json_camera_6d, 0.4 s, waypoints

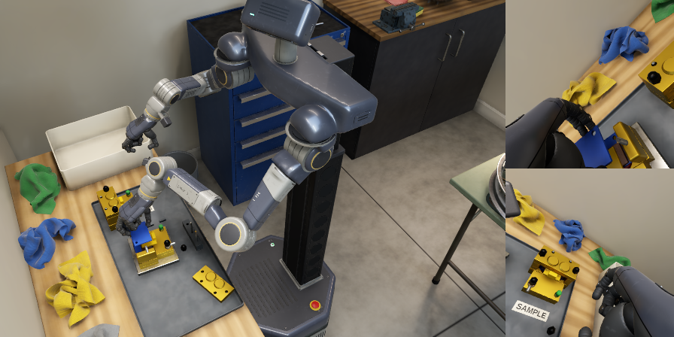R -378 -60 1569, -1 72 70, -94 22 -24, 25, tips 16 19 107, 16 75 108, 6 43 74, -10 40 66, -21 39 60. L -362 184 1435, 5 78 63, 91 -29 29, 48, tips 15 -14 124, 23 -76 125, 6 -76 125, -10 -42 56, -22 -42 51. Base. Camera 1272, 0 -71 -71
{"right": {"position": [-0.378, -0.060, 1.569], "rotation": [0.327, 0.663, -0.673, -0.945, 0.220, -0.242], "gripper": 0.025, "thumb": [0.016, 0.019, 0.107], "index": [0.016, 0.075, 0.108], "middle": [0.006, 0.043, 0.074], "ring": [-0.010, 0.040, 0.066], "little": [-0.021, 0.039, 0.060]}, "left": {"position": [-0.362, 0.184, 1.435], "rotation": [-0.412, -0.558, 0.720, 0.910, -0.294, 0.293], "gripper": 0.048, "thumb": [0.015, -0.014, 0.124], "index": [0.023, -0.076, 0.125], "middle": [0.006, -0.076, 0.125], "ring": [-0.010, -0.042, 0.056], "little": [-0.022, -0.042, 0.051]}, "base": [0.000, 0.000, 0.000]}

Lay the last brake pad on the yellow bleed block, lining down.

{"right": {"position": [-0.377, -0.060, 1.568], "rotation": [0.327, 0.663, -0.673, -0.945, 0.220, -0.242], "gripper": 0.025, "thumb": [0.016, 0.019, 0.107], "index": [0.016, 0.075, 0.108], "middle": [0.006, 0.043, 0.074], "ring": [-0.010, 0.040, 0.066], "little": [-0.021, 0.039, 0.060]}, "left": {"position": [-0.364, 0.193, 1.451], "rotation": [-0.392, -0.562, 0.728, 0.919, -0.280, 0.278], "gripper": 0.033, "thumb": [0.017, -0.049, 0.115], "index": [0.022, -0.059, 0.121], "middle": [0.005, -0.059, 0.120], "ring": [-0.010, -0.043, 0.056], "little": [-0.021, -0.041, 0.052]}, "base": [0.000, 0.000, 0.000]}
